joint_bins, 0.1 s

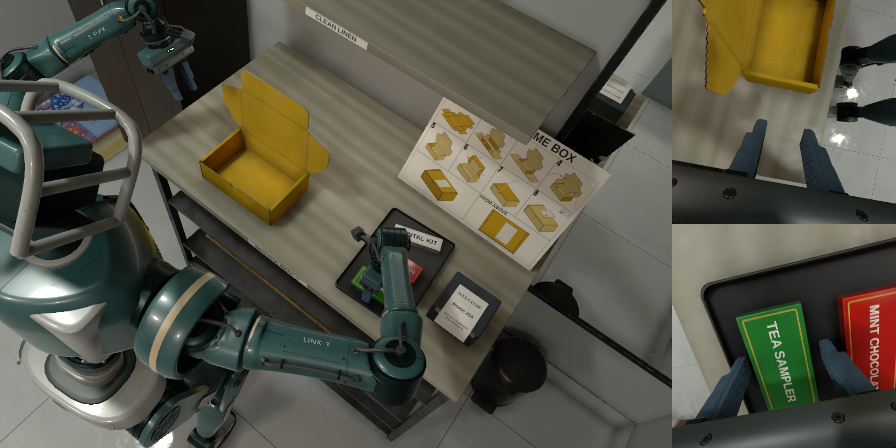R joints 100 75 -119 103 -92 70 -59, 408 -411 19, 0 0 -100, 100 -7 0, 72. L joints 82 42 -61 83 -80 100 -55, 515 196 212, -5 -37 -93, -99 14 -1, 36. Torso joints 395. Base. Camera -111 -486 1095, 49 19 -85, 50 -86 9

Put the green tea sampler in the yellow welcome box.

128 128 128 128 128 128 128 126 128 128 128 128 128 128 128 84 128 128 128 128
